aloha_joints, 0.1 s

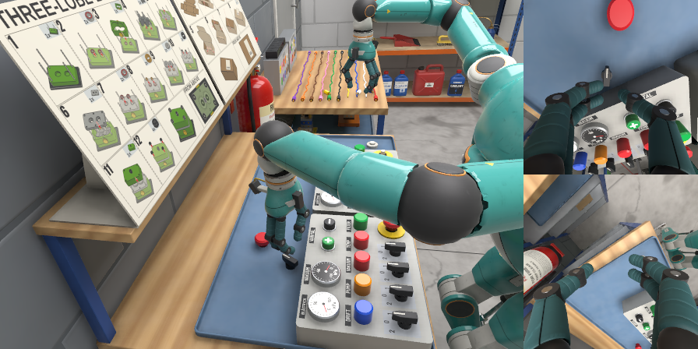R joints 93 112 -52 109 -69 97 58, 408 -438 993, 1 -1 -100, -85 53 -1, 50, tips 0 -34 146, 12 33 147, -12 33 147. L joints 121 66 -89 87 -72 88 -74, 552 217 898, -10 0 -100, -50 -86 5, 20, tips 0 19 145, 12 -18 146, -12 -18 146. Torso joints 382. Base. Camera 461 786 1435, 20 -82 -54, -98 -19 -8
[2.108, 1.151, -1.557, 1.524, -1.257, 1.527, -1.298, 0.16, 0.000, 0.019, 0.145, 0.012, -0.018, 0.146, -0.012, -0.018, 0.146, 1.618, 1.961, -0.910, 1.911, -1.208, 1.691, 1.013, 0.40, 0.000, -0.034, 0.146, 0.012, 0.033, 0.147, -0.012, 0.033, 0.147, 0.382, 0.000, 0.000, 0.000]

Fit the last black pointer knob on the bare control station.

[2.080, 1.148, -1.561, 1.519, -1.281, 1.498, -1.315, 0.16, 0.000, 0.019, 0.145, 0.012, -0.018, 0.146, -0.012, -0.017, 0.146, 1.618, 1.961, -0.910, 1.911, -1.208, 1.691, 1.013, 0.40, 0.000, -0.034, 0.146, 0.012, 0.034, 0.147, -0.012, 0.033, 0.147, 0.382, 0.000, 0.000, 0.000]
